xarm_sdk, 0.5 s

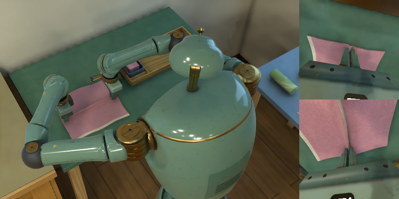R 468 123 870, 2 -2 -100, 100 -4 2, 5. L 473 346 869, 0 0 -100, 100 -4 0, 6. Base. Camera -469 564 2169, 51 -34 -79, -55 -84 1
right.set_servo_cartesian([467.9, 123.4, 870.1, 178.8, 0.9, 87.7])
right.set_gripper_position(38)
left.set_servo_cartesian([472.9, 346.3, 869.1, -180.0, 0.1, 87.6])
left.set_gripper_position(45)
base.move(0.0, 0.0, 0.0)

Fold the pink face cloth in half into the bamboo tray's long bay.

right.set_servo_cartesian([467.7, 123.3, 915.1, 178.5, 1.4, 87.7])
right.set_gripper_position(0)
left.set_servo_cartesian([472.6, 346.8, 914.2, -179.9, 0.0, 87.6])
left.set_gripper_position(54)
base.move(0.0, -0.1, 0.0)
